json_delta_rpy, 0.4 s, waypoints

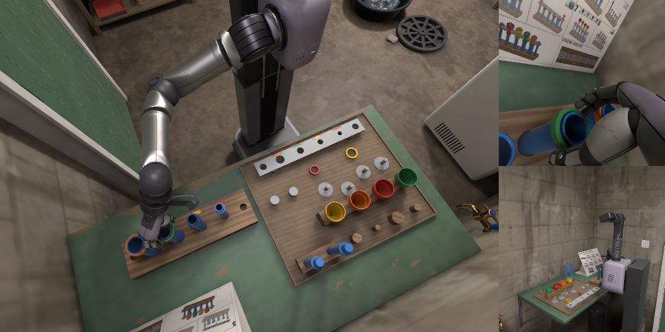R 377 -605 167, 2 2 -100, 53 -85 -1, 56, tips 13 3 105, 21 72 106, 5 72 105, -8 35 48. Base. Camera 570 -426 869, -33 15 -93, 49 87 -3

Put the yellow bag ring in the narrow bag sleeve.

{"arm": {"position": {"x": -0.1, "y": 1.0, "z": 12.4}, "grip": 0.74, "thumb": {"thumb_x": 0.0, "thumb_y": 0.4, "thumb_z": 0.0}, "index": {"index_x": 0.0, "index_y": 4.1, "index_z": -0.2}, "middle": {"middle_x": 0.0, "middle_y": 3.8, "middle_z": -0.1}, "ring": {"ring_x": 0.0, "ring_y": -1.5, "ring_z": 6.2}}, "base": {"forward": 0.1, "left": 0.0, "turn_left": 0.0}}
